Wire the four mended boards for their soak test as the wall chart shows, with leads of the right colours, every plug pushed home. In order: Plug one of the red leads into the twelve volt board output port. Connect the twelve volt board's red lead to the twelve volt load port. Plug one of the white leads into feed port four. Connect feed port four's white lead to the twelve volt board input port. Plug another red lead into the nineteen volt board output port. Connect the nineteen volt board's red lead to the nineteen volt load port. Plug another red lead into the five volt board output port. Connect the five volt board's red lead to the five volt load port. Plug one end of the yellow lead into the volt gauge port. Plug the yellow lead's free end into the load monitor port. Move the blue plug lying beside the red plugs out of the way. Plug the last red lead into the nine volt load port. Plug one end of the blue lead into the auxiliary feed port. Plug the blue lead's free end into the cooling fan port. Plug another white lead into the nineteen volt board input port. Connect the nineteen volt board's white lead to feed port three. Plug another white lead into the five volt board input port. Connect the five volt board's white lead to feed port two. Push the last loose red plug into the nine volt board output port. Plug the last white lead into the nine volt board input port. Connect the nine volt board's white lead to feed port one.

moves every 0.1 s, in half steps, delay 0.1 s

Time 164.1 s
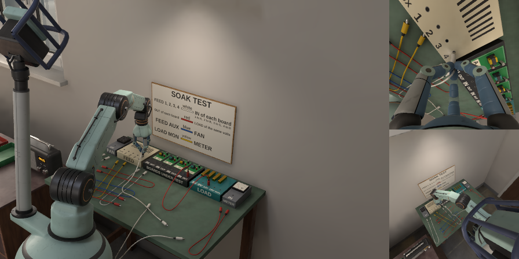C527 R441764701500600500600500491002t500492646i508504647m491504646e424670622

R491504515m511497497
R490506517m511497496
R492510517m509498496
hold
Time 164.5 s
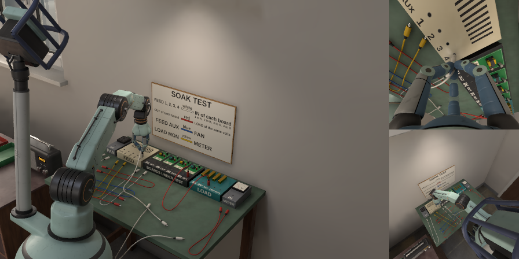C527 R440763703500600500600500491001t500492646i510503647m493503646e423672623

Rm509498495
R500510500m510499495
Rm505499497
Rm502500499
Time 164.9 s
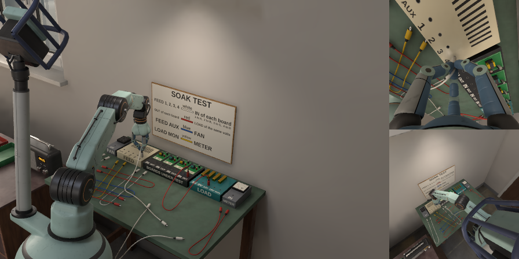C527 R439763704500600500600500491001t500492646i511503647m495503645e423673624

R500510500m501500500
R500514500m501500500
R499516498
R499516498m501500501
R500518500
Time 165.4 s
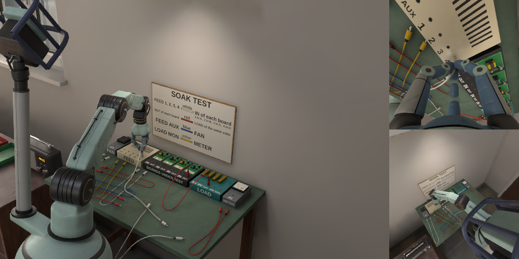C527 R439764704500600500600500491001t500492646i510503647m494504645e423672624

Rm502498502
R500520500m503498501
Rm503498501
hold
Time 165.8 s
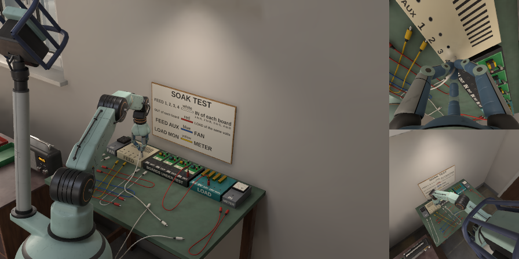C527 R439764704501600500600500491000t500492646i511502647m495502645e423672624

Rm500501502
Rm499502502
Rm498504503
Rm496505503
Rm495507503
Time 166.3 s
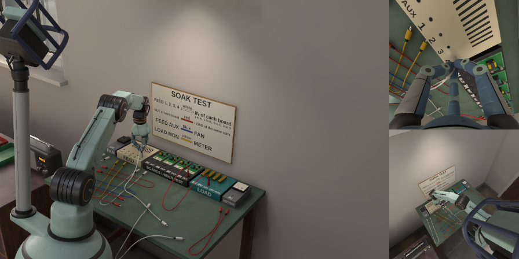C527 R439764704500600500600500491001t500491647i512501647m496502645e422672624

Rm494508504
hold
hold
Rm496504504
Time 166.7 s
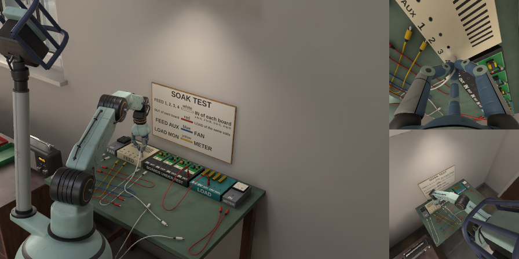C527 R439764704500600500600500491001t500492646i510503647m495504644e423673624

Rm498502503
R500520500m499500503
R500522500m500499502
Rm500498502
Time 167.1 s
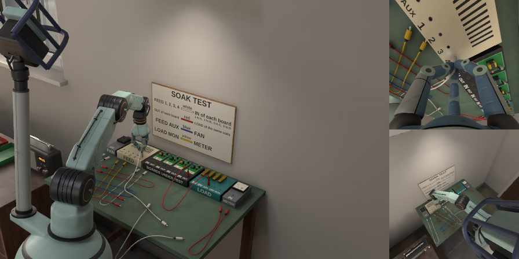C527 R439764704501600500600499491000t500492646i511502647m496503644e423673624

hold
hold
R503522501
Rm498501503
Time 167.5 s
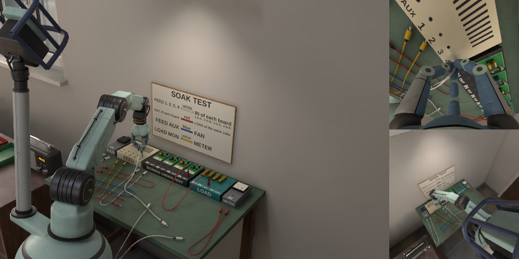C527 R439764704501600500600500491000t500491647i512501647m496502644e422673624

Rm497502503
R500518500m496502504
Rm494503504
Rm493503505
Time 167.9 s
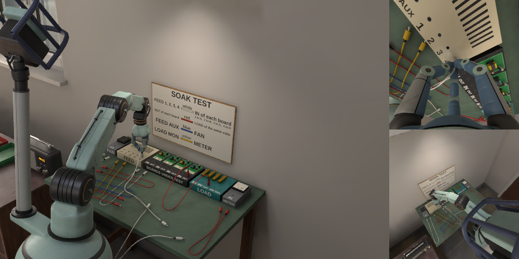C527 R439765704500600500600500491000t500491647i512502647m497502644e423673624

Rm491504505
Rm490504505
Rm488505506
hold
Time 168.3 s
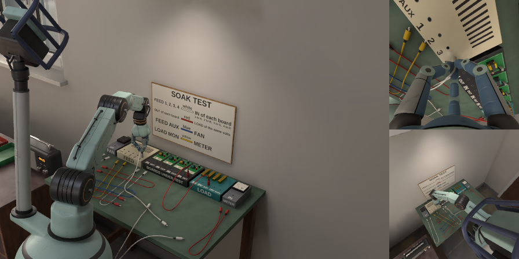C527 R439765704500600500600500491001t500492647i511502647m496503644e423673624

R499506498m488503506
R499494498
R500492500m494501502
Rm505498498
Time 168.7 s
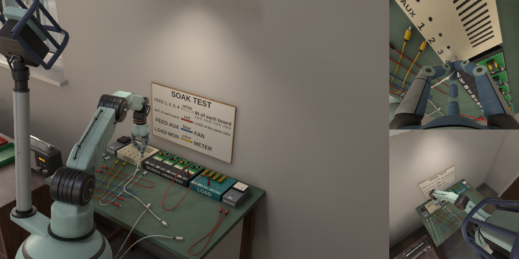C527 R439764704500600500600500491006t500493646i509504647m486506650e422673624

Rm508498496
Rm507498497
Rt500494500i504503499m496504499
Rt500490500i506505500m494504500
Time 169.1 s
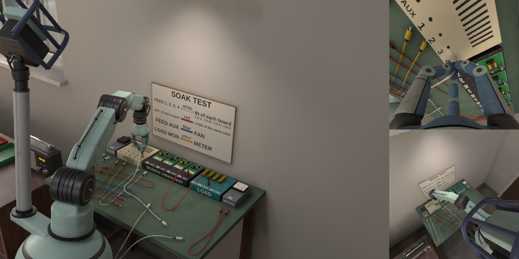C527 R439764704500600500600500491002t500492646i509504647m491504647e423673624

Rt500489500i506505499m493504500
Rt500492500i507505500m495503500
Ri509505500
Ri510505501
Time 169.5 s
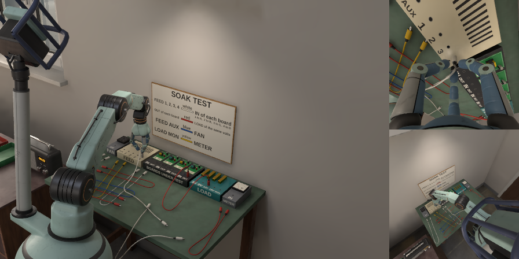C527 R439764704500600500600500491022t500481646i517510646m484509646e423672624

Ri511506501
Ri511506501
Ri511507501
Ri511507500
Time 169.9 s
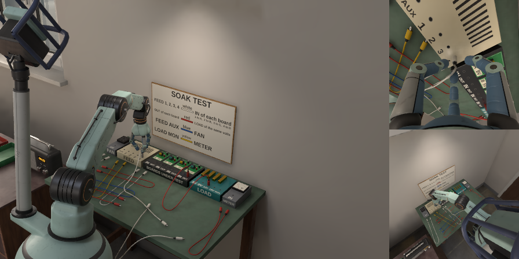C527 R439764704500600500600500491033t500480646i530517648m483509646e423672624

Ri511506499
Ri511506499
Ri509505499
R502498499
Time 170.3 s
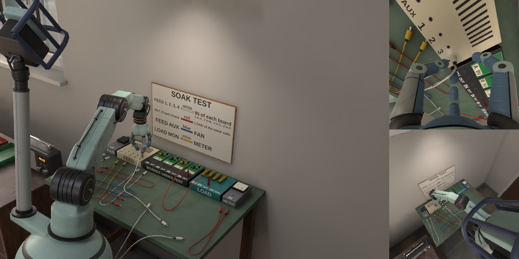C527 R439764704500600500600500491043t500480646i543525647m483509646e423672624

R508474509500502500500
R517442523
R513418520500502500500
R506404508
